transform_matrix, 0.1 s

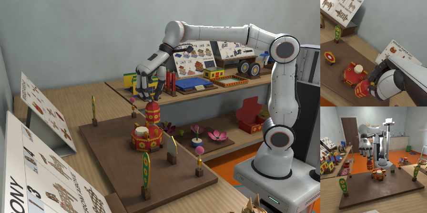R 481 -331 192, 0 0 -100, 100 -6 0, 8, tips 22 50 176, 33 79 178, 9 80 178, -14 58 83, -30 58 75. Base. Camera 985 511 542, -50 -78 -37, -84 54 0
matrix: 0.056 0.998 -0.002 0.481 0.998 -0.056 -0.003 -0.331 -0.003 -0.002 -1.000 0.192; gripper: 0.008; thumb: 0.022 0.050 0.176; index: 0.033 0.079 0.178; middle: 0.009 0.080 0.178; ring: -0.014 0.058 0.083; little: -0.030 0.058 0.075
base: 0.000 0.000 0.000

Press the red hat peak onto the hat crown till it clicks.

matrix: 0.054 0.999 -0.005 0.504 0.999 -0.054 -0.002 -0.313 -0.003 -0.005 -1.000 0.228; gripper: 0.000; thumb: 0.023 0.060 0.173; index: 0.033 0.075 0.177; middle: 0.008 0.074 0.175; ring: -0.015 0.060 0.081; little: -0.030 0.058 0.073
